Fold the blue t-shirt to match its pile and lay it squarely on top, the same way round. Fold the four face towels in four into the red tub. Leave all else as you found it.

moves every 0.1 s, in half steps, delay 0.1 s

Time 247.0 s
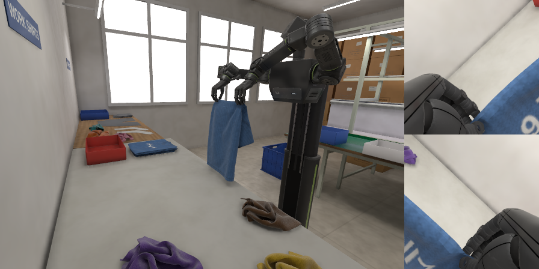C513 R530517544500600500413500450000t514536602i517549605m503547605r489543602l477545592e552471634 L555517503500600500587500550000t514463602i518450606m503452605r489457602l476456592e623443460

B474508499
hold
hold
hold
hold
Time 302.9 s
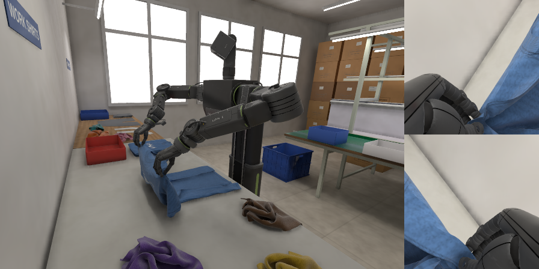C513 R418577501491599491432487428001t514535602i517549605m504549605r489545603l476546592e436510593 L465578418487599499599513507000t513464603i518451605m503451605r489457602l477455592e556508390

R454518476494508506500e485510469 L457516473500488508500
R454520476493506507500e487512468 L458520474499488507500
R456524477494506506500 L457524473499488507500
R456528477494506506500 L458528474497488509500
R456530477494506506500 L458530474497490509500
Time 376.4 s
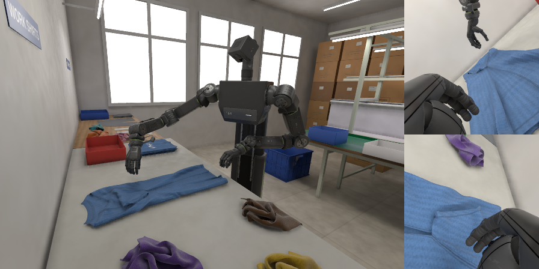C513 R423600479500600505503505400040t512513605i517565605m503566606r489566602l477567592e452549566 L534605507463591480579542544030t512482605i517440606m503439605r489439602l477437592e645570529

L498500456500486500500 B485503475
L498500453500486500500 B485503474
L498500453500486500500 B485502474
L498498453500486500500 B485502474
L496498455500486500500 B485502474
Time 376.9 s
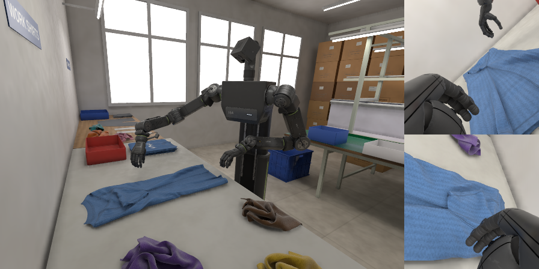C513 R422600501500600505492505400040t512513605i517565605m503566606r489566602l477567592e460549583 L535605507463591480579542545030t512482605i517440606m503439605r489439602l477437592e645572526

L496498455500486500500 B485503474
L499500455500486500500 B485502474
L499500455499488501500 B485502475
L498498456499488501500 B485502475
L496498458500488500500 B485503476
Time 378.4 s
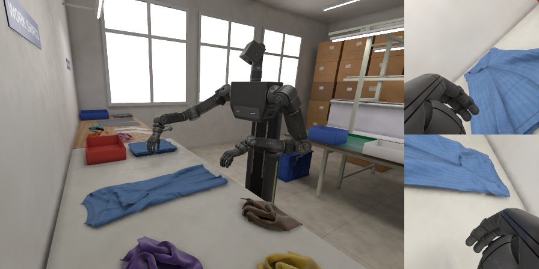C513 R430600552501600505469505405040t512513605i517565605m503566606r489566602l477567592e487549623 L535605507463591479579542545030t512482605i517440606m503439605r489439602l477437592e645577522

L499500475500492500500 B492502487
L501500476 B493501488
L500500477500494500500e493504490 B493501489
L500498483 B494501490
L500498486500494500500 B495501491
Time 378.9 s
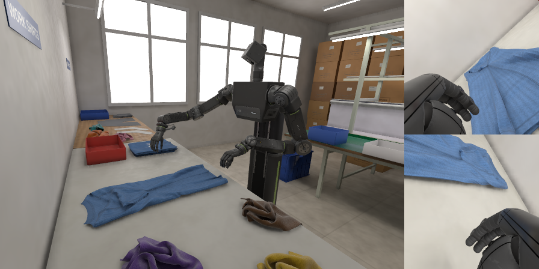C513 R433600559502600505465505406040t512513605i517565605m503566606r489566602l477567592e493549629 L535605506463591479579542545030t512482605i517440606m503439605r489439602l477437592e645577520

L501498487 B496500493
L500500489500496500500 B497500495
L501500493 B498501496
L503500494
hold
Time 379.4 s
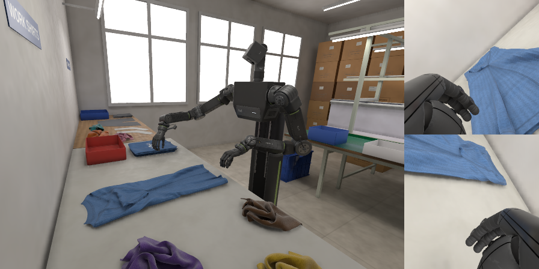C513 R434600563502600505464505407040t512513605i517565605m503566606r489566602l477567592e495549631 L535605506464591479579542546030t512482605i517440606m503439605r489439602l477437592e645578520

hold
hold
hold
R536502485500508500500m500499500 L498502493504498496500t500501500i500499500
R570506470499518501500 L497504486505498491500m500499500r500499500l500499500
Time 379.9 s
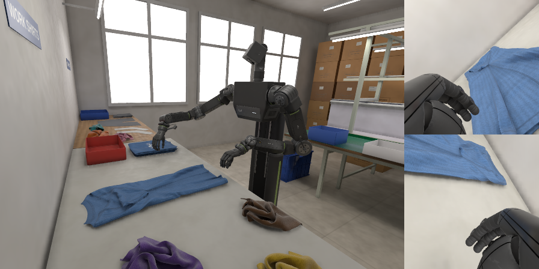C513 R436601562502600505462505408040t512513605i517565605m503566606r489566602l477567592e495549632 L535605506465591480579541546030t512482605i517439606m503439605r489439602l477437592e645578519

R600510457499524501500 L494506480507498487500
R608510454497526503500 L494508480508498486500t500501500
R611512451497526500500t500501500 L491508480510498484500
R611512451497526500500i500499500r500499500 L491508480510498484500i500499500m500499500l500499500
R611512451497526500500 L491508480510498484500
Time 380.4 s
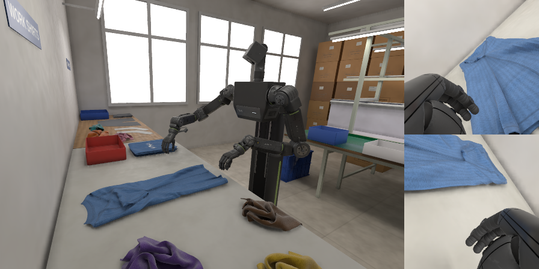C513 R455603553501600504447504415039t512514605i517565605m503565606r489566602l477567592e502554637 L533607502474595484581531549032t512483605i517439606m503438605r489438602l477436592e639580515

R609510452497528500500m500499500l500499500 L491508480508498486500t500501500r500499500
R609510452497528500500 L491506480510496487500
R609510452499528501500 L493506482508496486500i500499500l500499500
R608512454499528501500 L491506480508496486500
R609512452497526503500t500501500i500499500 L491508480510498484500t500501500m500499500r500499500
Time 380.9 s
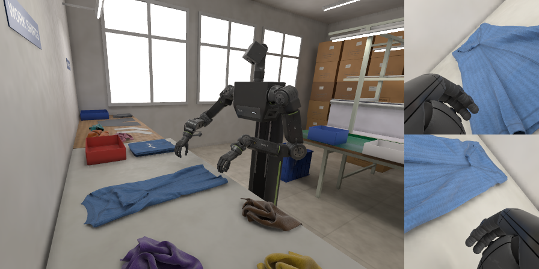C513 R479606543501600502430502428038t512514605i517565605m503564605r489565602l477566592e511565633 L531609498485598490583518553034t512484605i518437606m503438606r489437602l477435592e633582513

R608512454497526503500 L492508479510498484500
R605512454499526501500m500499500r500499500 L493508482510498487500i500499500l500499500
R591510460499522501500 L494506483508498489500
R577504463497518500500e567546453 L494506486507498490500
R564502468497514500500e647564433 L496504490505498491500
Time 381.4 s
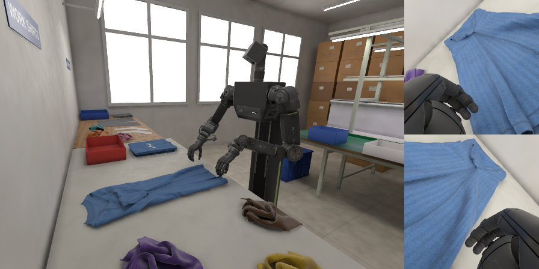C513 R497608535500600500420500440037t513515605i517564605m503563605r489564602l477566592e524576623 L530611495493600496583508555035t512484605i518436606m503437606r489436602l477434592e627583510

R555504478500512500500e677560428 L497504492504498493500
R538506489501510501500e647542445 L500502494
R523506500
hold
hold
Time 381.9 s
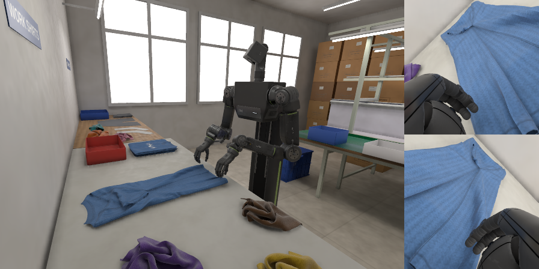C513 R504609531500600500417500445037t513515605i517564605m503563605r489564602l477566592e547584614 L530611494497600498583504556035t512484605i518436606m503437606r489436602l477434592e625584509

hold
hold
hold
hold
R501500501 L503498503
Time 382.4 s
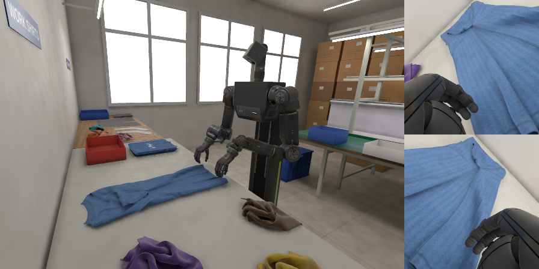C513 R504609531499600500417500445037t513515605i517564605m503563605r489564602l477566592e548584614 L530611494497600498583504556035t512484605i518436606m503437606r489436602l477434592e625584509

hold
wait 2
R496514499 L496510499
R490530496 L491524497
R487540493 L489534495
R489544495 L491536495499500501500
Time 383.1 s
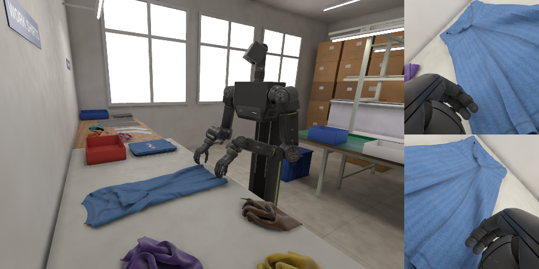C513 R503613531500600500417500444037t513515605i517564605m503563605r489564602l477566592e547584614 L528614493497600498583504555035t512484605i518436606m503437606r489436602l477434592e624584509

R493542496 L496534496
R499542499 L500532500
R501540501 L501532501
R501536501t500503500i500497500m500498500r500497500l500499500 L501528501t501499500i500501500m500501500r500503500l500503500
R500524500t500505499r500493500l500494500 L500522500t501493499i500505499m500502499r500507500l500507500
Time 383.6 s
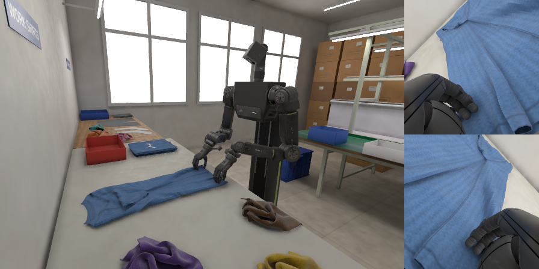C513 R502621530500600500417500445036t513515605i517563605m503563605r489564602l477566592e548584614 L528621493496600497583505555035t512484605i518436606m503437605r489437602l477435592e624584509

R499512499t501513498i500493499m500496499l500493500 L499512499t501486497i500508498m500504499r500506500
R497508497t502520495i500490498m501494498r500495500l500493500 L497506497t502480495i500511498m500505499
R494508497t502519495i500490498r500497500 L494504497i500510498m500505499r500502500l500502500
R494506497t501514496i500492498m500495499r500497500l500496500 L494504497t501488497i500508499m500505500r500502500l500502500
R496504499i500493499m500496500r500496500l500496500 L496504499i500507499m500505500r500503500l500504500
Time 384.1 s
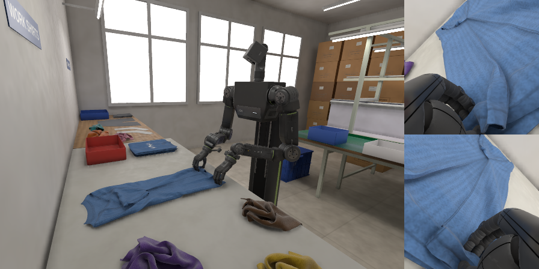C513 R501622530499600500417499445009t514533601i518554604m504556603r489556602l477558592e547584613 L527622492496600497583505555010t514466601i518445604m503443603r489444602l476442592e623584509

R499504499t500506499m500496500 L499504499t500494498i500506499r500503500
R496504499t500506498i500494499m500496500r500497500l500497500 L497504497t501493498i500507499m500504500r500504500l501504500
R496504499t500507498i500494499m500496500r500497500l500497500 L497504497t501492497
R494504497t500508497i500494498m500496500r500497500l500497500 L494504497i499507498m500504499r500503500l500502500
Ri500494498r500497500 L494504497t501491497i499507498m500504500r500502500l500502500
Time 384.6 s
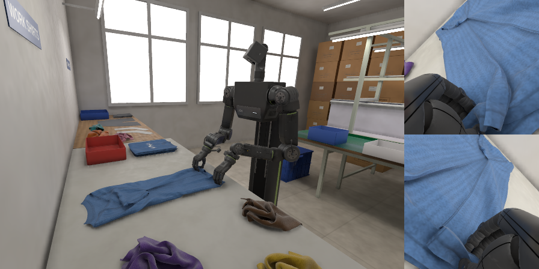C513 R500622529499600500417499445006t514533601i518551604m503552604r489551602l477553592e547584613 L526622492496600497583505555008t514467602i518448604m503446604r489448602l477447592e623584509

R494504497t500510497i499494499m500497500r500497500l500498500 L494504497t501490497r500502500l500502500e494500489
R494504497i499494499m500497500 L496504496i500507498m500504500e495498482
R494504497l500498500 L496504496r500502500l500502500e497498477
Rt500511496i500492498m500496499r500498500l500498500 Lt501489496i500508498m500504499
Rt500512496r500498500l500497500
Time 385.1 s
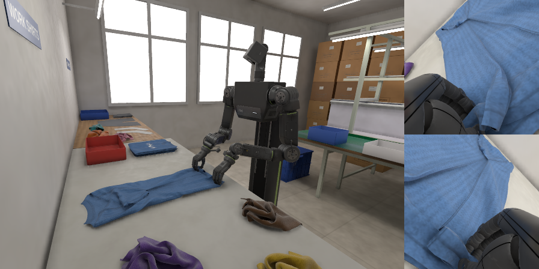C513 R499622529499600500417499445004t514533602i517550604m503550604r489549602l476550592e546584612 L525622491496600497583505555006t514467602i517448604m503448604r489451602l477449592e622584506

Rm500496499r500498500 Lm500504499r500501500l500501500
Ri500492497r500498500 Li500508497
R499506499t500513495m501495499r500498500 L499506499t501488495i500509497m500504499r500501500l500501500
Rl500499500
Lr500501500
Ri499491497r501498499
hold
Rt500514494
hold
R497502500l501499500 L497502497
R486486492 L486484489
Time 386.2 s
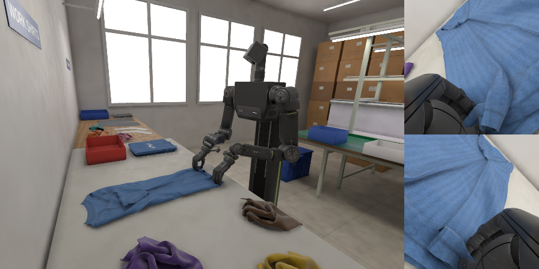C513 R499622528499600500417499445003t515533603i517549605m504549605r490546602l477546592e546584612 L525622491496600497583505555005t514467602i518449605m503449604r489452603l477451592e621584506

R473464482500500500500 L473464479500500500500
R461444474499500501500m500495498 L460444473
R457430470 L454432470499500501500m501504499r500501499l500501500
R453424468497500503500 L453424468499500504500e443494462
R453424468497500503500 L453424468e445486445
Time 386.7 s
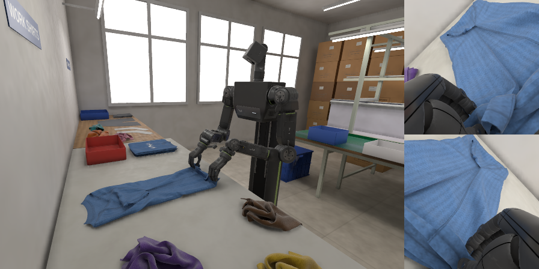C513 R491612523499600499417498445003t515534603i517549605m504549605r490545602l477546592e540584605 L517612486495600497583506555005t514466602i518450604m504449604r489452602l477451592e613584502

R466444478 L466442478t501487495r500501500e458486449
R481468488
hold
L501496501i499509497m500504498r500502500
hold
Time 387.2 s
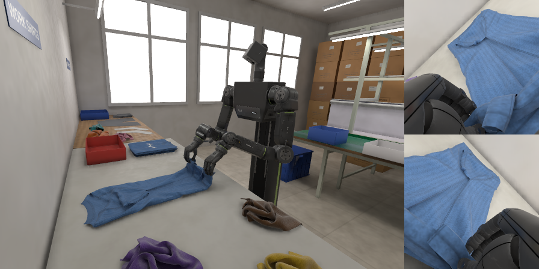C513 R487605520498600498417497445003t515534603i517549605m504549605r490545602l477546592e536583601 L513605483494600497583507555004t514466602i517449605m504449604r489453602l477452592e608582495

Ll500501500
Lm500504499
hold
R500500500 L500500500
L500500500m500505498
Lt501487495
hold
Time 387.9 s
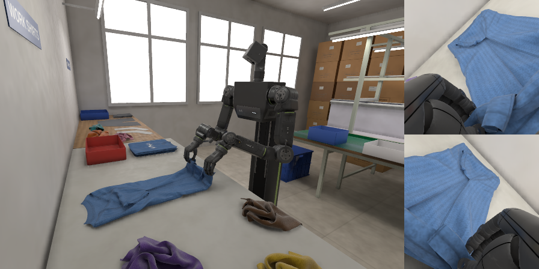C513 R487605520498600498417497445003t515534603i517549605m504549605r490545602l477546592e536583601 L512605483494600497583507555004t514466603i517449605m503450605r489453603l477453592e608582495

R501500501
Li500510497
hold
Le499492475
L500498503t501486494e499476429
Lr500502500l500501500e496456388
Le489440370
L503500497500500500500e482428372
